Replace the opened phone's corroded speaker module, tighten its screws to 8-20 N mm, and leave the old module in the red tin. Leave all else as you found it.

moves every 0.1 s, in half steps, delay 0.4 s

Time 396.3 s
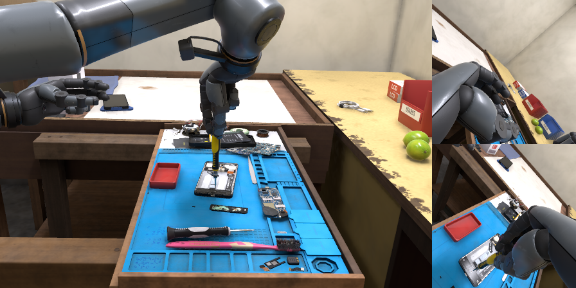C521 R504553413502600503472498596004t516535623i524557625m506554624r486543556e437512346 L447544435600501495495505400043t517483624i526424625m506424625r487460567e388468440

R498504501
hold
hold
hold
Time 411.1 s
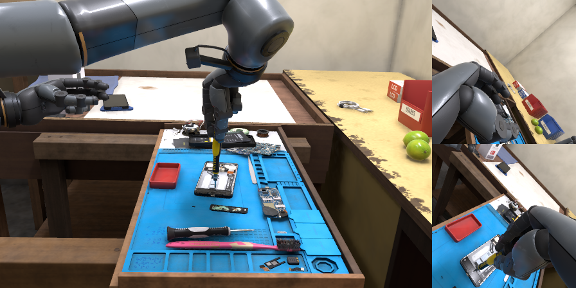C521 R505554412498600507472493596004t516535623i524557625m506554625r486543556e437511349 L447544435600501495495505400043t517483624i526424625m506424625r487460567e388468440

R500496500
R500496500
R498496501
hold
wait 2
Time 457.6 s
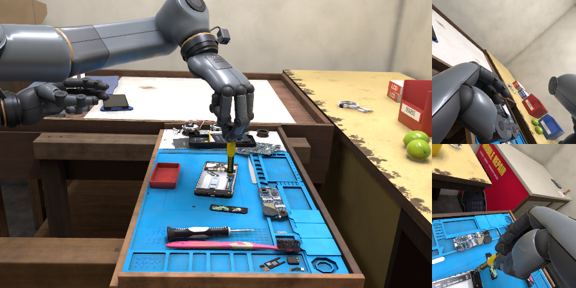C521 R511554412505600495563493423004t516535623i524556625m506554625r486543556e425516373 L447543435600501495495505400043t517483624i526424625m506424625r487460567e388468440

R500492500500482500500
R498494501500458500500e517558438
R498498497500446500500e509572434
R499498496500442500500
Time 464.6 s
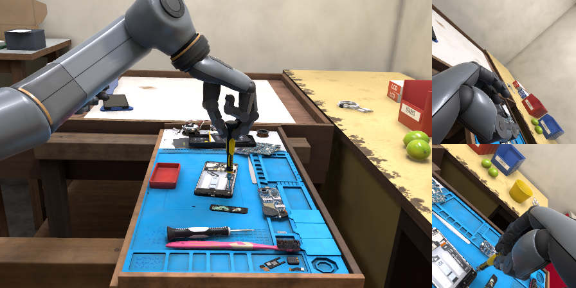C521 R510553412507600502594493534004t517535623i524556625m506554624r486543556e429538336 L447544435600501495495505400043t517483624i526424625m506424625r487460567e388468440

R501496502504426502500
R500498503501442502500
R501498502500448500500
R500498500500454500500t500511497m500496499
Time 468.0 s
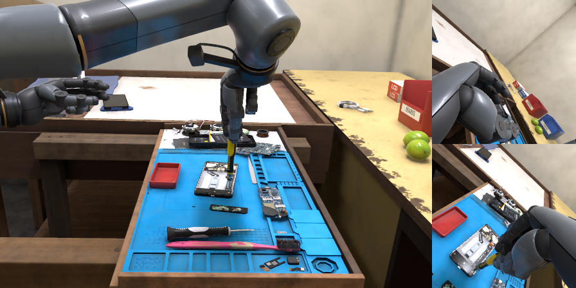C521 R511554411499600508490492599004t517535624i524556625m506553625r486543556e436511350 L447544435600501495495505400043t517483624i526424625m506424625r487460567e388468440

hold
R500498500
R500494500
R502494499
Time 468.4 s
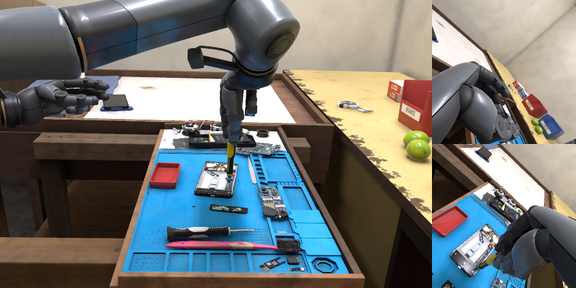C521 R511555411499600508490492599004t517535624i524556625m506553625r486543556e436512350 L447544435600501495495505400043t517483624i526424625m506424625r487460567e388468440

hold
hold
hold
hold
R502500499
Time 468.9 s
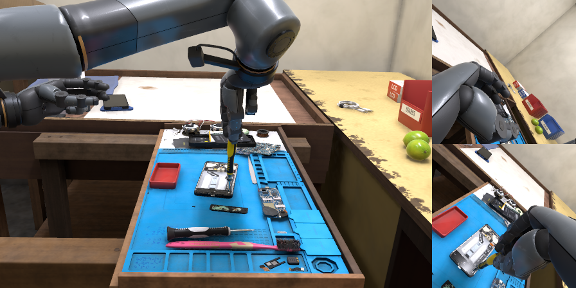C521 R511554411499600508490492599004t517535624i524556625m506553625r486543556e436511350 L447544435600501495495505400043t517483624i526424625m506424625r487460567e388468440

hold
hold
hold
R500500500
R500502500
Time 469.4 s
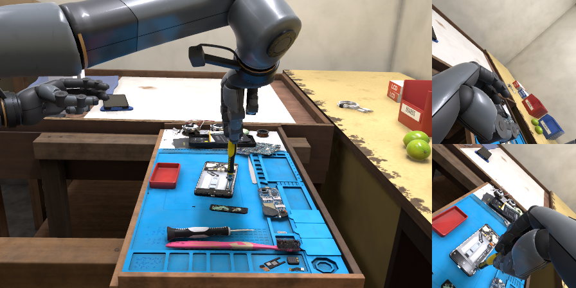C521 R511554411499600508490492599004t517535624i524556625m506553625r486543556e436511351 L447544435600501495495505400043t517483624i526424625m506424625r487460567e388468440

R500504500
R500504500
hold
R500504500
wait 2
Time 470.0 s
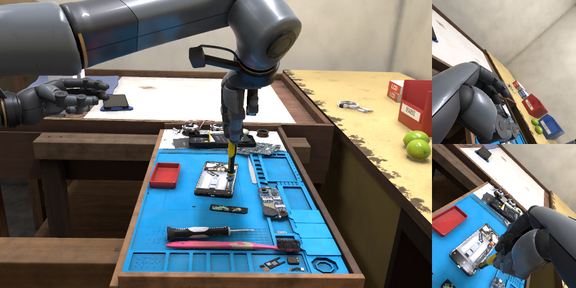C521 R511554411499600508490492599004t517535624i524556625m506553625r486543556e436510351 L447544435600501495495505400043t517483624i526424625m506424625r487460567e388468440

R499500498
R499498498
hold
R499498498t501511496i500493497
hold
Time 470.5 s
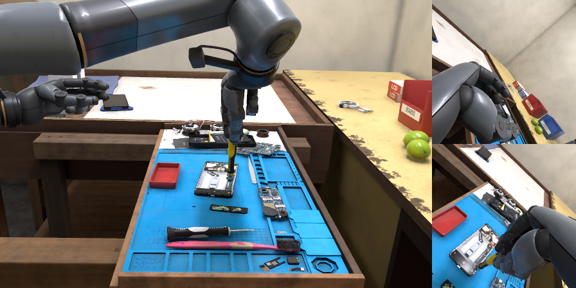C521 R511554411499600508490492599004t517535624i524556625m506553625r486543556e436511351 L447544435600501495495505400043t517483624i526424625m506424625r487460567e388468440

hold
hold
R501500502
R502498503
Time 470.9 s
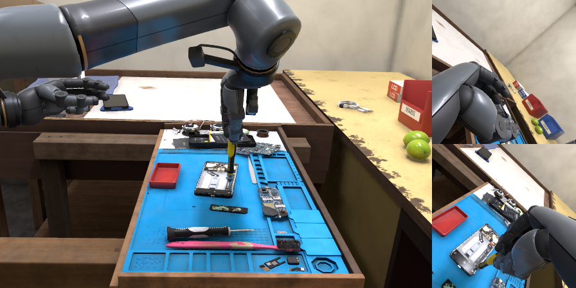C521 R511554410499600508490492599004t517535623i524556624m506553625r486543556e436511350 L447544435600501495495505400043t517483624i526424625m506424625r487460567e388468440

hold
hold
R500500500
hold
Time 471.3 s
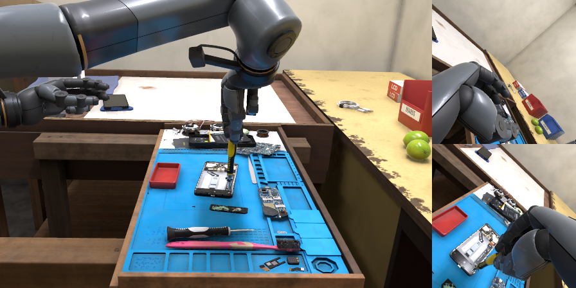C521 R512554411499600508490492599004t517535623i524556624m506553625r486543556e436510351 L447544435600501495495505400043t517483624i526424625m506424625r487460567e388468440

hold
R500500500
R500502500
R500504500
R500506500
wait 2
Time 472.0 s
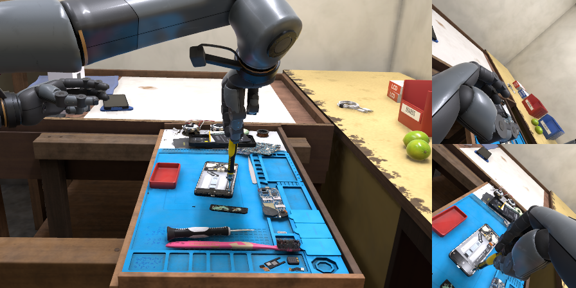C521 R512554411499600508490492599004t517535623i524556624m506553625r486543556e436509352 L447544435600501495495505400043t517483624i526424625m506424625r487460567e388468440

hold
R500504500498514501500
R499504498498530501500
R499504496500536500500
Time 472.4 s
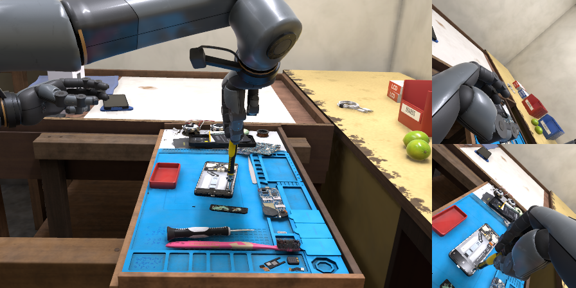C521 R512554411499600508490492599004t517535623i524556624m506553625r486543556e436509352 L447544435600501495495505400043t517483624i526424625m506424625r487460567e388468440

R499504498502536499500
R498504501500536500500
R498504501501536502500
R500504500501556502500e480556475
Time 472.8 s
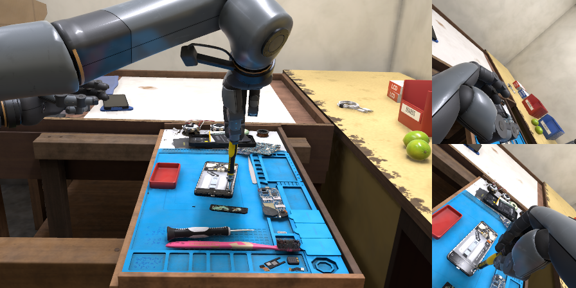C521 R512554411500600507507493599004t517535623i524556624m506553625r486543556e436520343 L447544435600501495495505400043t517483624i526424625m506424625r487460567e388468440

R502504499500584500500
R498504501500604500500
R495504504500614500500
R497504505502616499500
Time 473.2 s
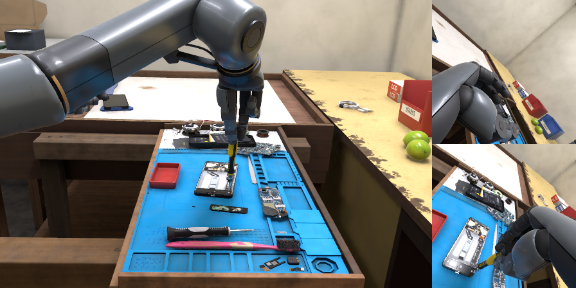C521 R512554411502600507538493592004t516535623i524556624m506553625r486543556e433530336 L447544435600501495495505400043t517483624i526424625m506424625r487460567e388468440

R498504504502616499500
R498504504500616500500
R497504505500618500500
R494504505499606498500
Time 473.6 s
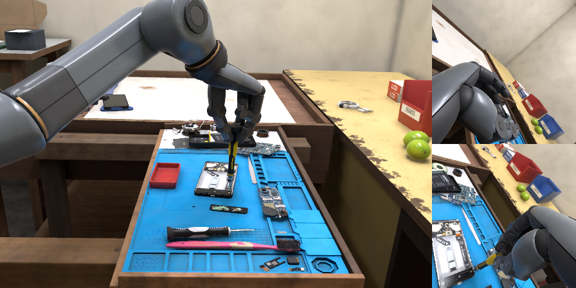C521 R512554411506600503593493537004t516535623i524556624m506553625r486543556e429539338 L447543435600501495495505400043t517483624i526424625m506424625r487460567e388468440

R494504505497586500500e498434581
R497506502497572500500e502420570
R499506498498562501500e492418570
R499504498500538500500
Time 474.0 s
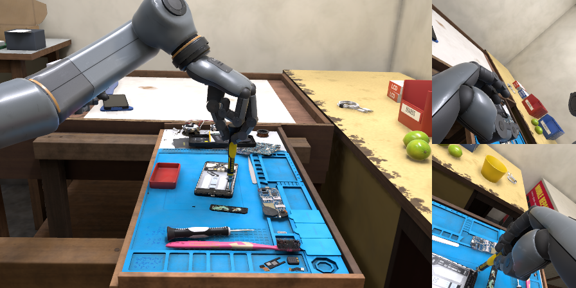C521 R511554411507600498590493457004t516535623i524556624m506553625r486543556e427533358 L447544435600501495495505400043t517483624i526424625m506424625r487460567e388468440

R500504500500514500500
Rt501511497i500494498m500495497
hold
R500502500500500500500
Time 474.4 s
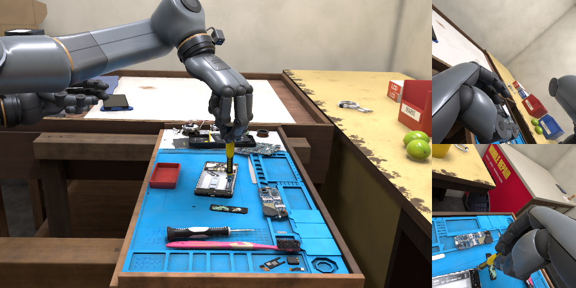C521 R510554411505600494564492423004t517535623i524556624m506553625r486543556e426518371 L447544435600501495495505400043t517483624i526424625m506424625r487460567e388468440

R500496500
R501492502500494500500
R500492500500470500500t501507498i500495498m500496498
R497496500500446500500e514572430
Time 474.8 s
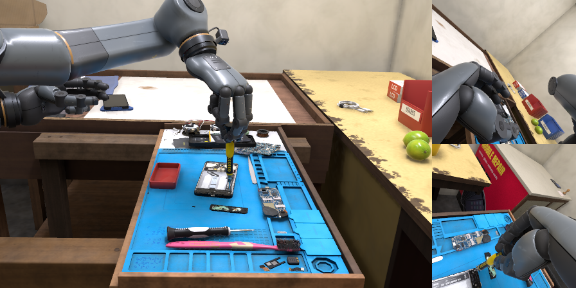C521 R510554411505600494563492422004t516535623i524556624m506553624r486543556e426517372 L447544435600501495495505400043t517483624i526424625m506424625r487460567e388468440

R498498494500436500500t501508498
R499498496500422500500t501510498
R500500497500402500500t501511497i500494498m500495498
R498500497500390500500t501512496
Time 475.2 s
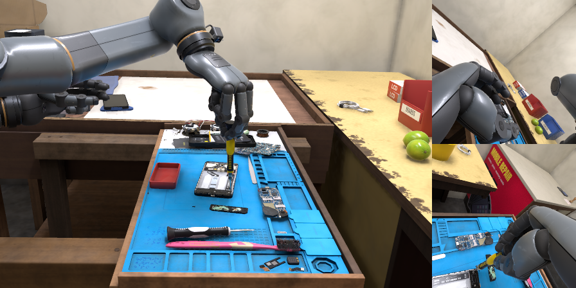C521 R510553412506600495578492437004t517534623i524556624m506553624r486543556e428525363 L447544435600501495495505400043t517483624i526424625m506424625r487460567e388468440

R498498497500386500500
R500500500501386502500t501511497m500494497
R503500500501386502500
R503498500501386502500
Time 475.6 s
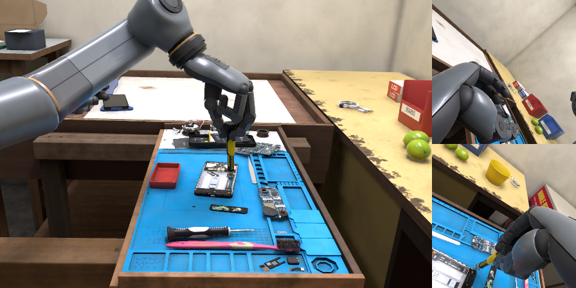C521 R510553411507600500600493500004t517535623i524557624m506554625r486543556e429537343 L447544435600501495495505400043t517483624i526424625m506424625r487460567e388468440

R502498503503388500500
R501496504503402500500
R501496504503428500500
R501496504501444502500
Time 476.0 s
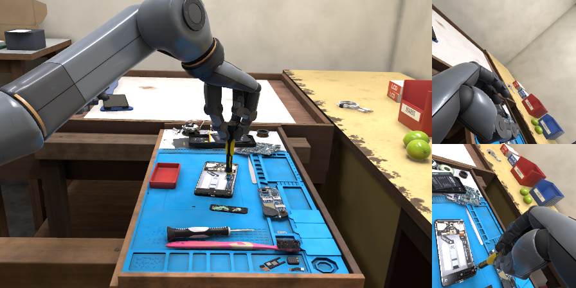C521 R510554411504600504566494575004t516535623i524557624m506554625r486543556e431535332 L447544435600501495495505400043t517483624i526424625m506424625r487460567e388468440

R502498503501450502500
R501498502500454500500
R498500501500468500500
R498498501
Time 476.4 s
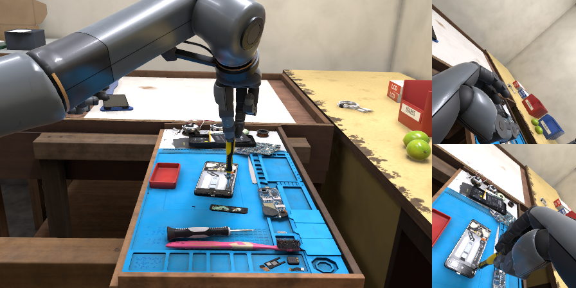C521 R510553411501600507514493599004t516535624i524557624m506554625r486543556e435523339 L447544435600501495495505400043t517483624i526424625m506424625r487460567e388468440

Rt501509497i500494498m500495497
Rt501507498i500495499m500496498
hold
hold
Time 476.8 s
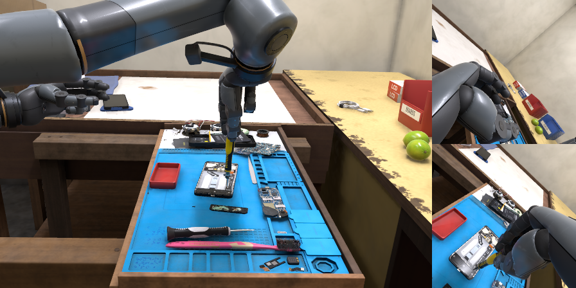C521 R510553412499600508490492599004t516535624i524557624m506554625r486543556e436512349 L447544435600501495495505400043t517483624i526424625m506424625r487460567e388468440

R503502495
R505506491
R505504493
hold
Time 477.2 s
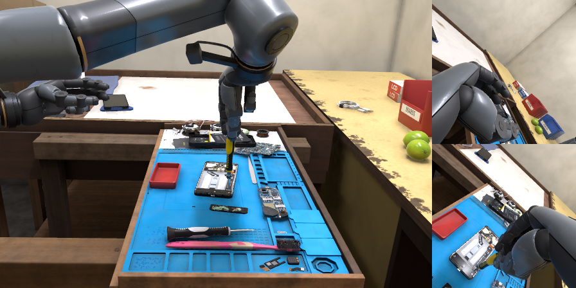C521 R510553412499600508491492599004t517535624i524557625m506554625r486543556e436512349 L447544435600501495495505400043t517483624i526424625m506424625r487460567e388468440

hold
hold
hold
R497500500
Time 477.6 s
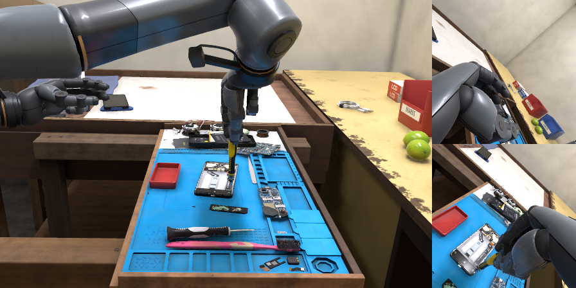C521 R511554410499600508491492599004t517535624i524557625m506554625r486543556e436511350 L447544435600501495495505400043t517483624i526424625m506424625r487460567e388468440

R496500501
hold
hold
hold
R500500500
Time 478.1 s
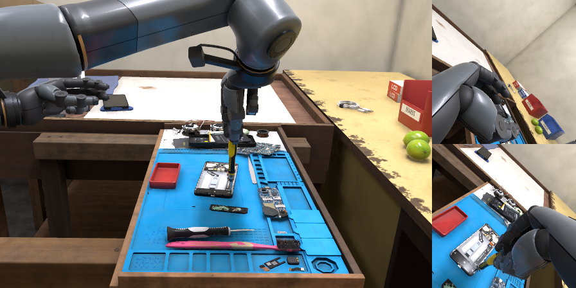C521 R511554411499600508491492599004t517535624i524557625m506554625r486543556e436512349 L447544435600501495495505400043t517483624i526424625m506424625r487460567e388468440

hold
R498504501
R498506501
hold
Rt501509497i500494498
Rt501510497m500495498
Rt501511496i500493497m500495497
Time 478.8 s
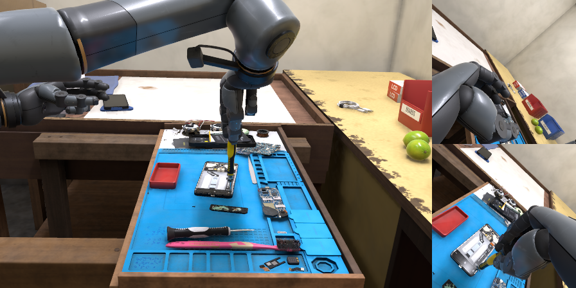C521 R511554411499600508491492599004t517535624i524557625m506554625r486543556e436513349 L447544435600501495495505400043t517483624i526424625m506424625r487460567e388468440

hold
R499500498
R499496498
hold
hold
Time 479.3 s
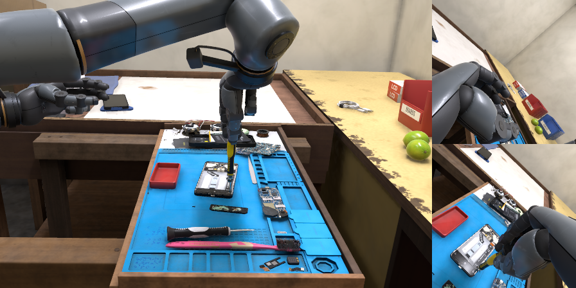C521 R511554411499600508491492599004t517535623i524556625m506554624r486543556e436513349 L447544435600501495495505400043t517483624i526424625m506424625r487460567e388468440

hold
R500498503
hold
R500500503
